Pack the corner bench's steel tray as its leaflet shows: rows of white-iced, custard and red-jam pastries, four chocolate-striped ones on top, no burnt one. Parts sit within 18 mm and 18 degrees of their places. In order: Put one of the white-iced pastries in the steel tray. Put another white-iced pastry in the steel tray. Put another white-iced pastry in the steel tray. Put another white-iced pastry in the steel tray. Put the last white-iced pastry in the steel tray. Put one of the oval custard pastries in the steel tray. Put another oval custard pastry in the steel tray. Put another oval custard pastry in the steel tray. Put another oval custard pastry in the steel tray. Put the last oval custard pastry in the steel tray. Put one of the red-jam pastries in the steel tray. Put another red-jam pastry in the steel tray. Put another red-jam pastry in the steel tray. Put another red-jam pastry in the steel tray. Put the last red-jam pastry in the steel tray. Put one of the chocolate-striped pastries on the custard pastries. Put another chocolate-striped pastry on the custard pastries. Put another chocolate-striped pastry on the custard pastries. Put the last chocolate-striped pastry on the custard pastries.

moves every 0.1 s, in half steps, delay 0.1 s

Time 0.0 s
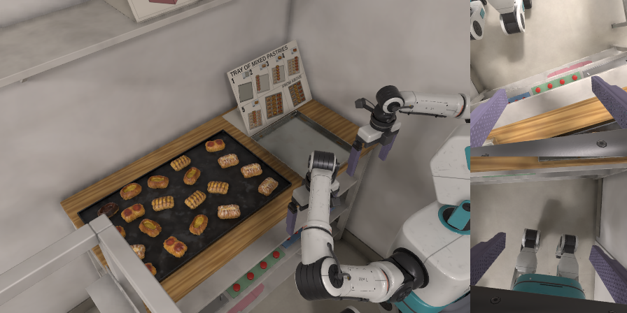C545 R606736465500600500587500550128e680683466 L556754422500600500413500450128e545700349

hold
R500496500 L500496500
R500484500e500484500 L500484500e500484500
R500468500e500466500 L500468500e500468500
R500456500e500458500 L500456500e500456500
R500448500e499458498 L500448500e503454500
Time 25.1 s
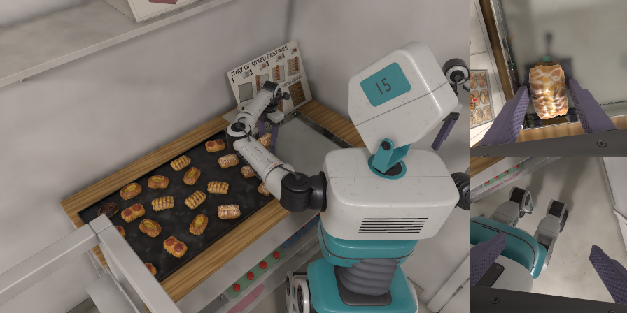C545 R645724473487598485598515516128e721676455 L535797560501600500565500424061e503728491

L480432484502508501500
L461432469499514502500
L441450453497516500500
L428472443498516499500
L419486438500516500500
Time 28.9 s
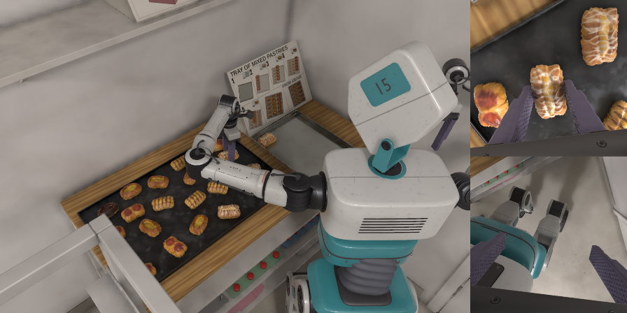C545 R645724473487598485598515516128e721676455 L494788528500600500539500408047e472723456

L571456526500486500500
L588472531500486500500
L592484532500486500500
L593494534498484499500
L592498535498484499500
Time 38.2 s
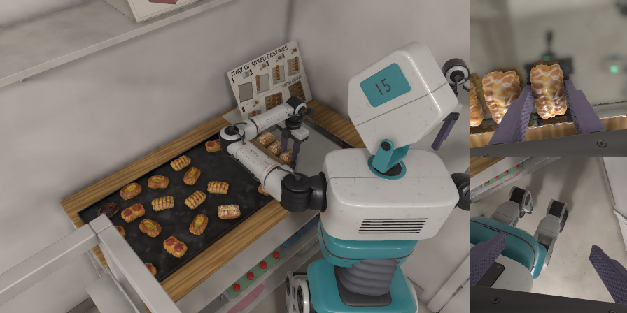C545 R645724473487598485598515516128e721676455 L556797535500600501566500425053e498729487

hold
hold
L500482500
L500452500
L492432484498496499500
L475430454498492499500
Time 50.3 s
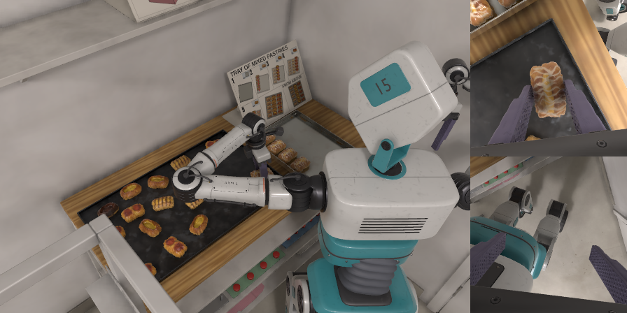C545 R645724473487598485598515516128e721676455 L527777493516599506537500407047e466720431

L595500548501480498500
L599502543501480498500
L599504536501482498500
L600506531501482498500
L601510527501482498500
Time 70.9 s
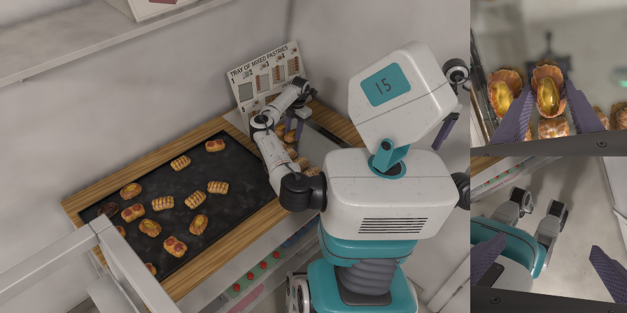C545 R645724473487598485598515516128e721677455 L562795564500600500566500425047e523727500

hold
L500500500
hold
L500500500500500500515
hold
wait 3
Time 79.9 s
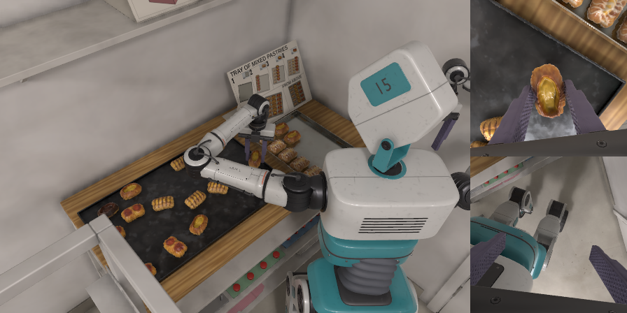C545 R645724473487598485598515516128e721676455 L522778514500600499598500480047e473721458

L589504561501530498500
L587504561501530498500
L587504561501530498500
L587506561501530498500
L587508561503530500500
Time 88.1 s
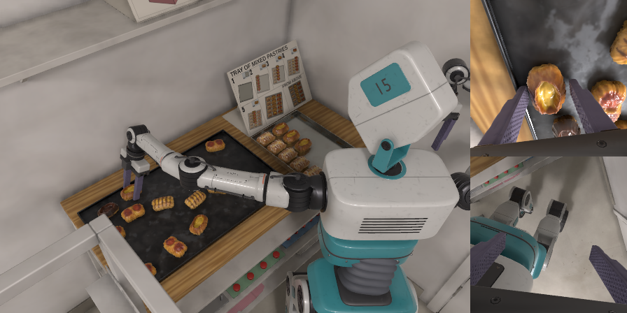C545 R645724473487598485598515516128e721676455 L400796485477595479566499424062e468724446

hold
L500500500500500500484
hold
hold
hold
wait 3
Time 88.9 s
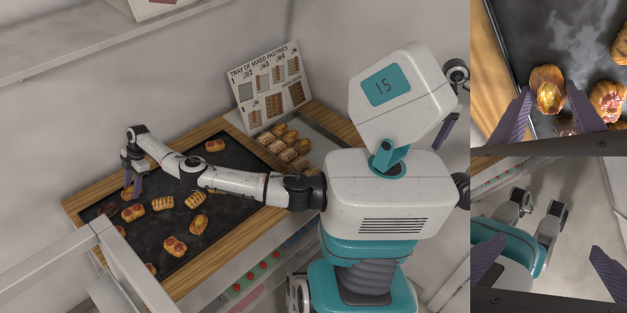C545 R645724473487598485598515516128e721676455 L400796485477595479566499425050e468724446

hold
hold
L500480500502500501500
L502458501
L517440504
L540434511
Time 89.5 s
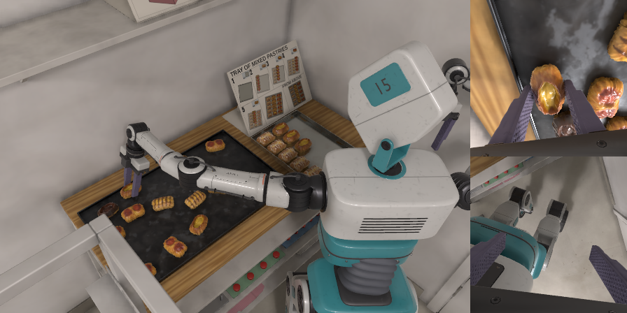C545 R645724473487598485598515516128e721676455 L400792485476595480566500425047e468722444

L569448519
L592468525
L606480528
L609486530
L609492530
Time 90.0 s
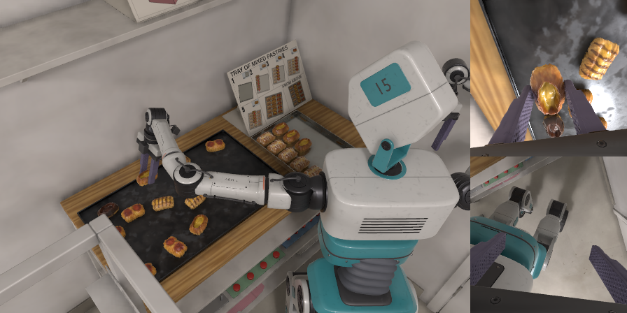C545 R645724473487598485598515516128e721676455 L420780491475595480565501424047e466720435

L609494530
L610496532
L610498532
L610498532
L610498532
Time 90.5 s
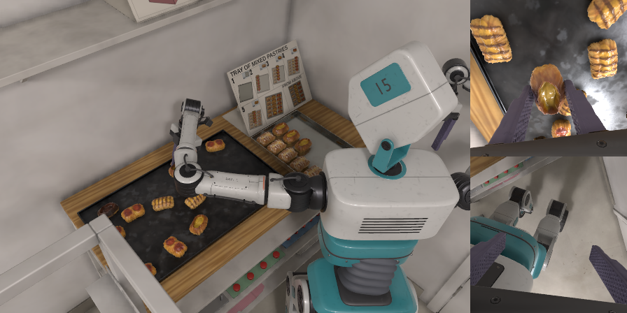C545 R645724473487598485598515516128e721676455 L449778499475595480565501424047e466720437

L610500532
L609500530e513496551
L609500530e515494555
L609500530
L609500530
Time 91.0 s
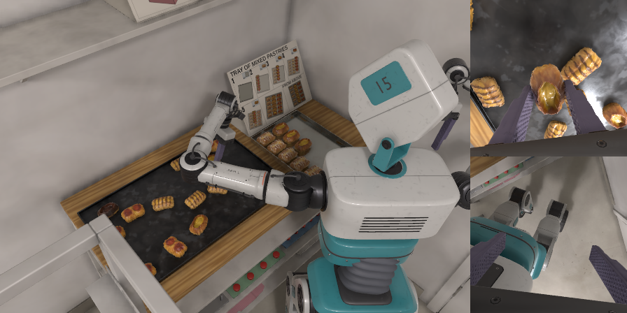C545 R645724473487598485598515516128e721676455 L479777507476595480566501425047e470720450

Re498500499 L609500530e532488566
L609500530e537468566
L606500531e545460569
L606500531e552462570
L608502532e557466566
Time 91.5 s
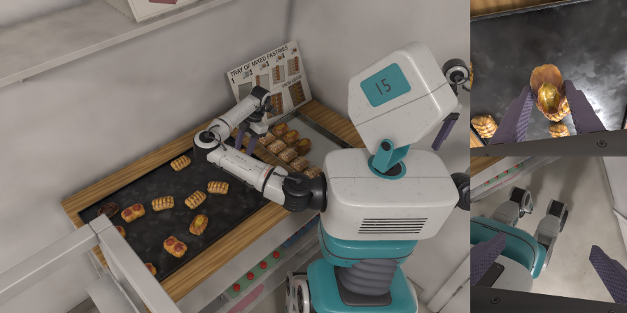C545 R645724473487598485598515516128e721676455 L508777516476595480566501425047e479715469

L608502532e566468565
L606502531e569476560
L607502529
L607504529
L608506532
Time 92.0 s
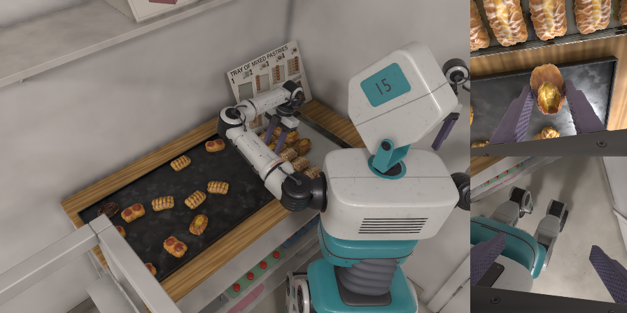C545 R645724473487598485598515516128e721676455 L537778524476595480566501425047e498708487

L608508532
L607508529
L606510531501500498500
L603516531
L596522528
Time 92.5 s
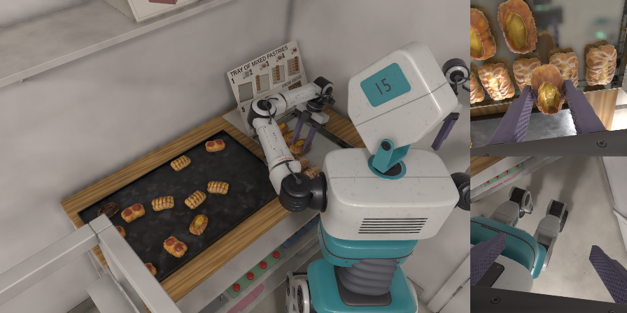C545 R645724473487598485598515516128e721676455 L567780533476595479566500425047e524710500

L575528521
L549532516
L522522507
L505508504501500498500
hold
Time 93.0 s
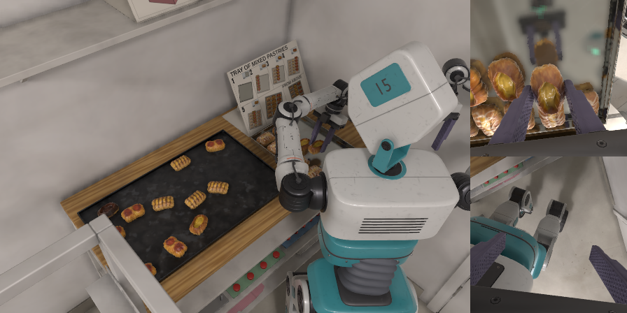C545 R645724473487598485598515516128e721676455 L584787537476595480566500425047e543715502

L499500502
hold
L500504500
L502524501
L500542503
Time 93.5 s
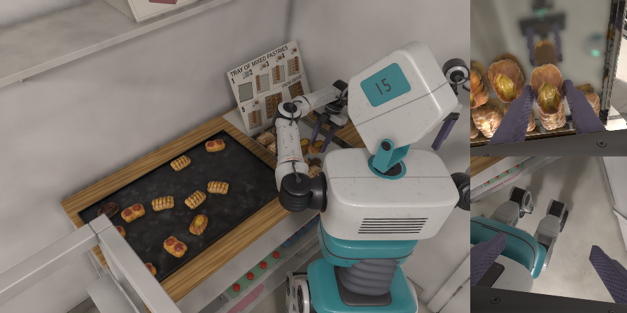C545 R645724473487598485598515516128e721676455 L584788538477595480566500425047e543715502

L500544503
L500536500
L501520498
hold
hold
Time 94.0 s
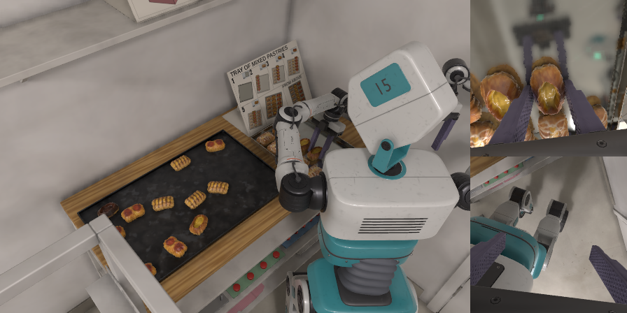C545 R645724473487598485598515516128e721676455 L584796538477595480566500425047e544720503

L500500500500500500515
hold
hold
hold
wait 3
L500482500
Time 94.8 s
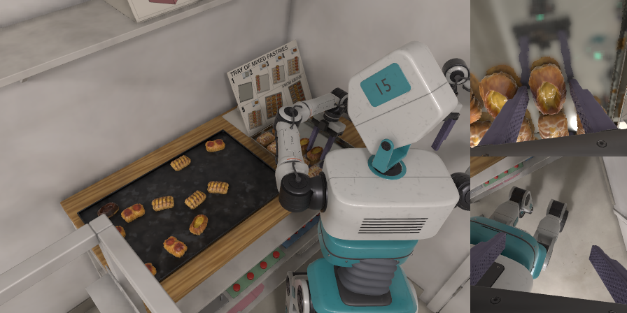C545 R645724473487598485598515516128e721676455 L584796538477595480566500425062e544720503

L498454499
L482436488500496497500
L458436469500492497500
L435450453501492498500
L424466442501492498500e389470476
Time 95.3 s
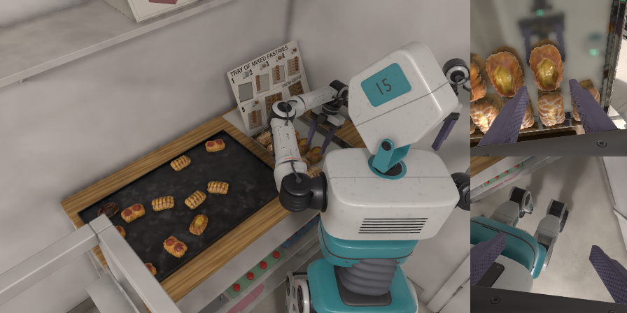C545 R645724473487598485598515516128e721676455 L580785535478596480568500427062e536714502

L420478436501490498500e394476469
L417486437498490499500
L416492435498490499500
L416494435500490497500
L416494435501490498500
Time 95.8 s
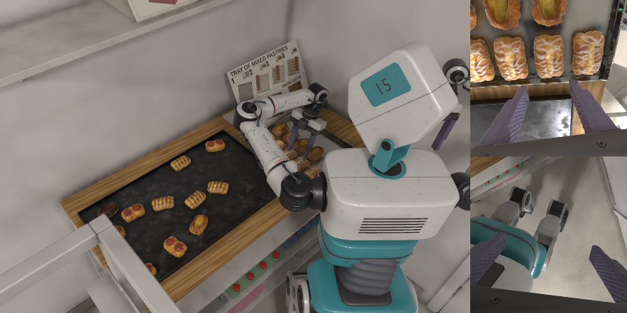C545 R645724473487598485598516516128e721676455 L558779519482596480574500432062e507708493

L417496437500490500500
L417498437500490500500
L416498435498490499500
L416498435498490499500
L416500435500490500500
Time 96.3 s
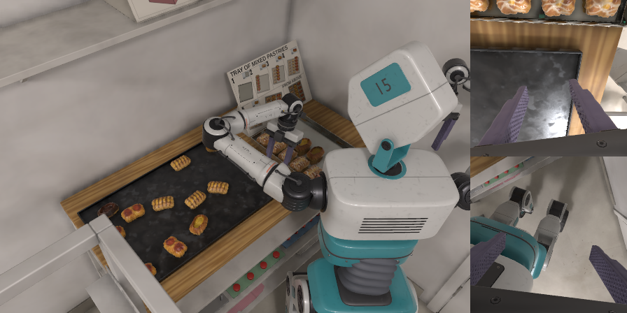C545 R645724473487598485598516516128e721676455 L536778501486597481580500439062e483710473

L417500434500492500500
L417502437500492500500
L417502437500490500500
L417502437501490498500
L417502437500490500500
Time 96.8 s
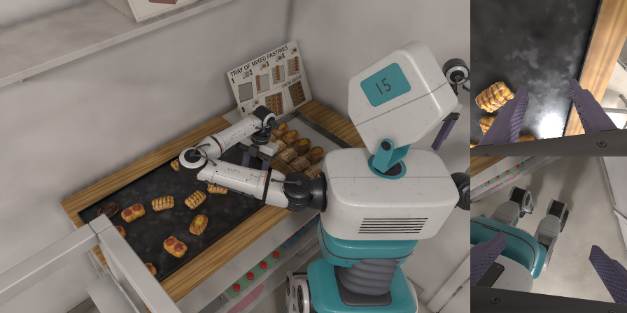C545 R645724473487598485598516516128e721676455 L514778484489598481585499447062e468716443

L417504437500492500500
L417506437502492501500e505536378
L417506437502490501500e514534386
L419508438500490500500e520512391
L417510437500492500500e528484397
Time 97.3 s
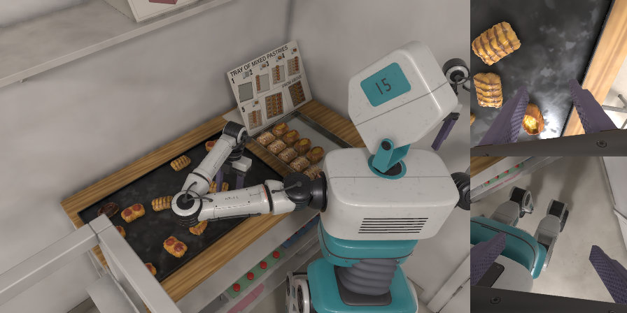C545 R645724473487598485598515516128e721676455 L491779466492598483589499454062e467725410

L419514438502492501500e534470407
Re499498502 L424518442502490501500e536456419
L436526452502492501500e531460442
L457532468502494501500
L475528483
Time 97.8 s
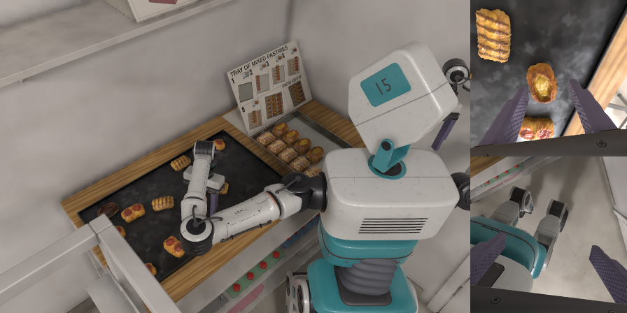C545 R645724473487598485598515516128e721676455 L471784450494598483592499462062e476717386

hold
hold
hold
hold
L500524503
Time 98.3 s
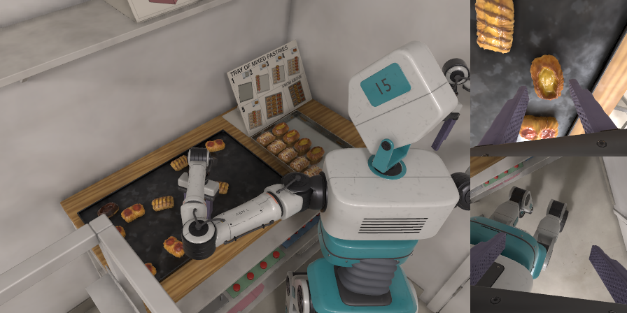C545 R645724473487598485598515516128e721676455 L467787448494598484593500463062e477716384

L502544504500498500500
L500546503
L500534503
L502518501
hold
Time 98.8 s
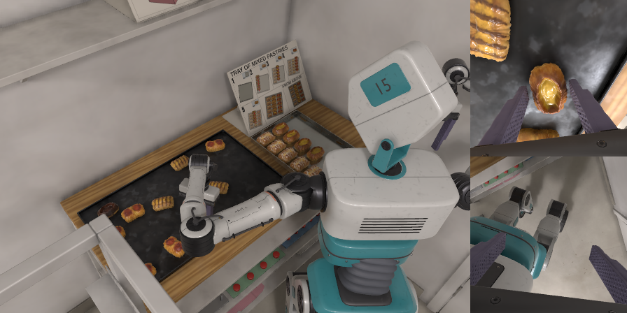C545 R645724473487598485598515516128e721676455 L468796449494598483593500464062e476716386

hold
hold
L500500500500500500484
hold
hold
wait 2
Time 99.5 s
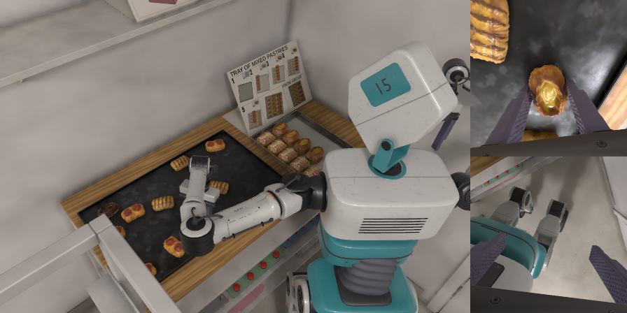C545 R645724473487598485598515516128e721676455 L468797449494598484593500464052e476716386

hold
hold
hold
L500480500
L502458501502500501500e505508491
L514440508502502501500
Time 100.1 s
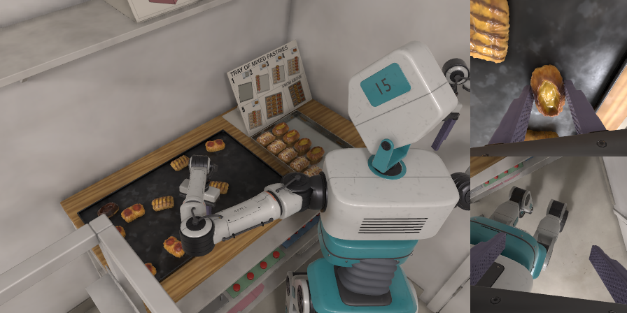C545 R645724473487598485598515516128e721676455 L468795449494598484593500464047e476716386

L528434520500506500500
L553448540498508499500
L574466554498508499500
L585478560500510500500e465510585
L589486561500510500500
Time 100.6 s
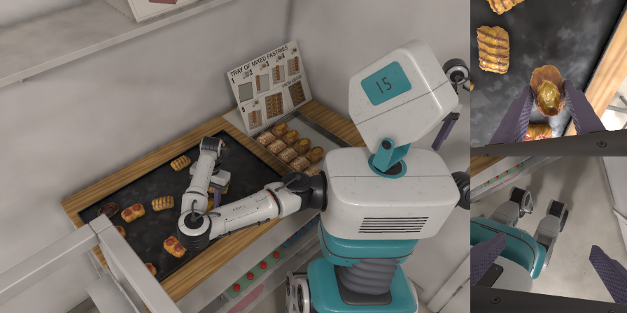C545 R645724473487598485598515516128e721676455 L479781457493599485591500459047e472716393

L591490559500510500500
L592492558498510499500
L593494554498510499500
L594496552501508498500
L597498552501508498500
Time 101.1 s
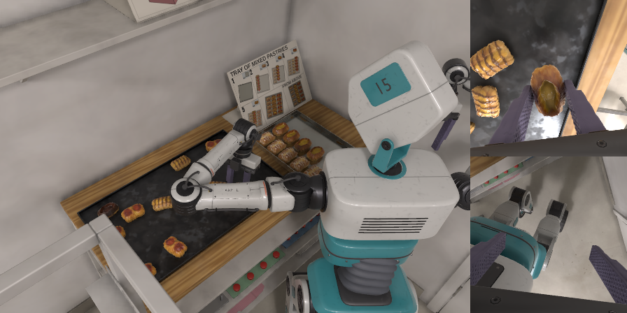C545 R645724473487598485598515516128e721676455 L503778473490598485587501450047e465719423

L597498549500510497500
L598498547500510497500e531504625
L598498547501510498500e544498622
L598500547501510498500
L599500546501510498500
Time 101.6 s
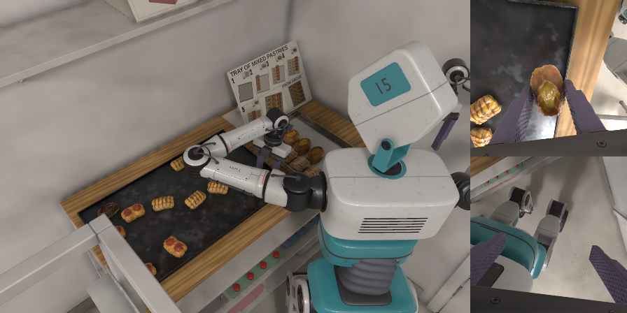C545 R645724473487598485598515516128e721676455 L530777486489598486582500443047e473720458

Re499500502 L599502546501510498500e571484597
L597502549501510498500e578476588
L595502550501510498500e583482579
L596502553501510498500e588476570
L593504556501510498500e588478560
